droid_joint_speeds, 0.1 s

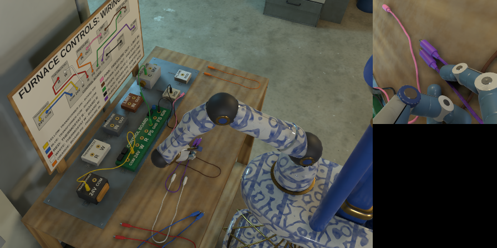R joints -23 51 0 100 -46 68 -28, 476 -11 857, -9 -77 -63, 6 63 -77, 24, tips 0 28 103, 15 7 146, -14 7 146. Torso joints 537. Base. Camera 127 798 2071, 26 -58 -77, -91 -42 1

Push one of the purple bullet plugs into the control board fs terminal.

[0.06, -0.01, -0.04, 0.01, -0.05, -0.05, -0.05, 0.81, 0.000, 0.000, 0.000, 0.000, 0.000, 0.000, -0.007, 0.018, 0.008, -0.001, 0.000, 0.000, 0.00]
